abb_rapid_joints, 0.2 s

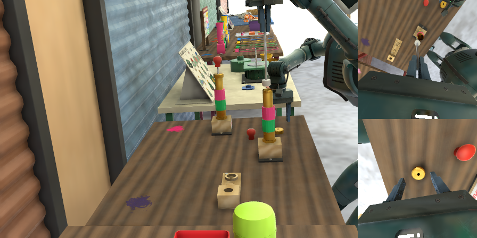R joints 59 73 -75 135 -106 86 -43, 305 -268 778, 0 1 -100, 97 24 0, 66. L joints 140 11 -94 79 -43 104 1, 350 -1 1178, 1 1 -100, -95 -32 -1, 7. Torso joints 290. Base. Camera 362 1486 1339, 19 -94 -29, -98 -17 -10
T_ROB_R: MoveAbsJ [59.1,73.5,-74.9,135.0,-106.2,85.5,-42.7], vmax, fine, tool0;
T_ROB_R: g_MoveTo 66.2;
T_ROB_L: MoveAbsJ [140.1,11.0,-94.2,79.4,-42.7,104.0,1.2], vmax, fine, tool0;
T_ROB_L: g_MoveTo 6.7;
Set_torso [290.1];
Set_base [0.0,0.0,0.0];

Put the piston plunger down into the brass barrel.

T_ROB_R: MoveAbsJ [59.1,73.5,-74.9,135.0,-106.2,85.4,-42.7], vmax, fine, tool0;
T_ROB_L: MoveAbsJ [140.1,9.7,-93.9,80.6,-42.2,102.1,3.8], vmax, fine, tool0;
T_ROB_L: g_MoveTo 0.4;
Set_base [-0.1,0.0,0.0];
